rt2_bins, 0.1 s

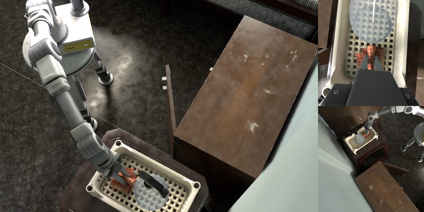R 743 171 721, 28 28 -92, 71 -70 0, 16. Camera 1090 240 1987, -42 9 -90, 26 97 -3

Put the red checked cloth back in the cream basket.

0 128 128 128 127 129 128 115
